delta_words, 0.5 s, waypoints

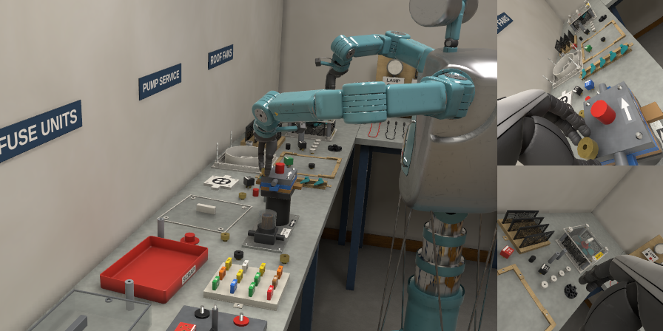R 317 429 2086, 0 100 0, 1 0 100, 96, tips 15 -12 123, 24 105 124, 6 106 125. L 68 519 1527, 0 100 -1, 11 -1 -99, 30, tips 15 -24 124, 24 -69 125, 6 -69 125. Base. Camera 699, 1 32 95, 100 -4 0

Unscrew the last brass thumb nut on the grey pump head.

R left 1 ccw 1i499500500m500500500 L down 2 away 1 cw 61 open 1t500501500i500500500m500500500 B500500500
